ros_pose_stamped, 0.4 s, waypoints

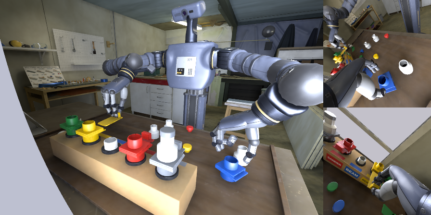R 622 -59 144, 15 0 -99, 99 2 15, 7, tips 15 33 124, 24 55 126, 7 55 126, -10 43 56, -22 42 51. L 577 333 90, 0 -1 -100, 34 94 0, 57, tips 15 -11 124, 23 -82 125, 7 -82 125, -10 -40 66, -22 -39 59. Base. Camera 972 344 321, -82 -49 -29, -51 86 0
right_pose: {position: {x: 0.6222, y: -0.0590, z: 0.1445}, orientation: {x: 0.700, y: 0.711, z: 0.052, w: 0.052}}
right_gripper: {position: 0.0071}
right_thumb: {thumb_x: 0.0155, thumb_y: 0.0328, thumb_z: 0.1243}
right_index: {index_x: 0.0241, index_y: 0.0547, index_z: 0.1258}
right_middle: {middle_x: 0.0072, middle_y: 0.0551, middle_z: 0.1258}
right_ring: {ring_x: -0.0101, ring_y: 0.0433, ring_z: 0.0558}
right_little: {little_x: -0.0222, little_y: 0.0422, little_z: 0.0508}
left_pose: {position: {x: 0.5769, y: 0.3329, z: 0.0901}, orientation: {x: 0.175, y: 0.985, z: -0.003, w: 0.003}}
left_gripper: {position: 0.0568}
left_thumb: {thumb_x: 0.0151, thumb_y: -0.0106, thumb_z: 0.1243}
left_index: {index_x: 0.0235, index_y: -0.0825, index_z: 0.1252}
left_middle: {middle_x: 0.0067, middle_y: -0.0824, middle_z: 0.1250}
left_ring: {ring_x: -0.0097, ring_y: -0.0401, ring_z: 0.0658}
left_little: {little_x: -0.0215, little_y: -0.0389, little_z: 0.0593}
base: {forward: 0.0000, left: 0.0000, turn_left: 0.000}

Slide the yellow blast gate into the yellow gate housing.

right_pose: {position: {x: 0.6281, y: -0.0611, z: 0.1390}, orientation: {x: 0.706, y: 0.703, z: 0.072, w: 0.049}}
right_gripper: {position: 0.0000}
right_thumb: {thumb_x: 0.0179, thumb_y: 0.0509, thumb_z: 0.1182}
right_index: {index_x: 0.0220, index_y: 0.0459, index_z: 0.1226}
right_middle: {middle_x: 0.0062, middle_y: 0.0471, middle_z: 0.1222}
right_ring: {ring_x: -0.0102, ring_y: 0.0435, ring_z: 0.0557}
right_little: {little_x: -0.0218, little_y: 0.0422, little_z: 0.0507}
left_pose: {position: {x: 0.5770, y: 0.3331, z: 0.0900}, orientation: {x: 0.175, y: 0.985, z: -0.003, w: 0.003}}
left_gripper: {position: 0.0569}
left_thumb: {thumb_x: 0.0152, thumb_y: -0.0100, thumb_z: 0.1242}
left_index: {index_x: 0.0235, index_y: -0.0826, index_z: 0.1252}
left_middle: {middle_x: 0.0068, middle_y: -0.0826, middle_z: 0.1250}
left_ring: {ring_x: -0.0098, ring_y: -0.0401, ring_z: 0.0658}
left_little: {little_x: -0.0213, little_y: -0.0388, little_z: 0.0592}
